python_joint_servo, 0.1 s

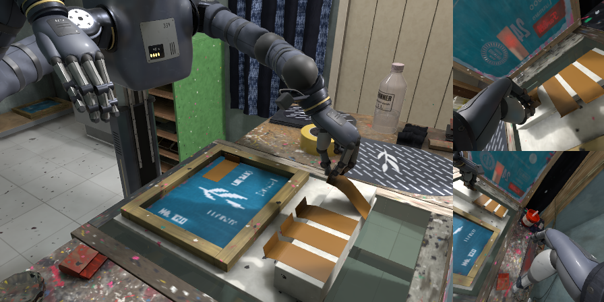R joints 48 69 -7 115 73 -103 27, 463 -398 337, 0 0 -100, 100 0 0, 96, tips 15 -12 123, 21 106 124, 4 106 125, -13 107 122, -28 104 102. L joints 77 -4 -69 45 36 -74 56, 727 -25 140, -1 0 -100, -99 -15 1, 0, tips 15 -38 124, 23 -50 125, 6 -49 125, -10 -40 62, -21 -39 56. Torso joints 708. Base. Camera 999 -634 538, -61 63 -48, 72 69 -1
right.servo_j([0.839, 1.199, -0.119, 2.012, 1.272, -1.800, 0.464])
right.gripper.move(0.096)
right.move_thumb(0.015, -0.012, 0.123)
right.move_index(0.021, 0.106, 0.124)
right.move_middle(0.004, 0.106, 0.125)
right.move_ring(-0.013, 0.107, 0.122)
right.move_little(-0.028, 0.104, 0.102)
left.servo_j([1.348, -0.074, -1.209, 0.778, 0.622, -1.291, 0.986])
left.gripper.move(0.000)
left.move_thumb(0.015, -0.038, 0.124)
left.move_index(0.023, -0.050, 0.125)
left.move_middle(0.006, -0.049, 0.125)
left.move_ring(-0.010, -0.040, 0.062)
left.move_little(-0.021, -0.039, 0.056)
torso.move(0.708)
base.move(0.000, 0.000, 0.000)

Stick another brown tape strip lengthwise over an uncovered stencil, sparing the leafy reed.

left.servo_j([1.441, -0.073, -1.288, 0.748, 0.745, -1.290, 0.983])
left.move_thumb(0.016, -0.050, 0.120)
left.move_index(0.021, -0.044, 0.122)
left.move_middle(0.005, -0.043, 0.122)
left.move_ring(-0.010, -0.040, 0.059)
left.move_little(-0.021, -0.039, 0.054)
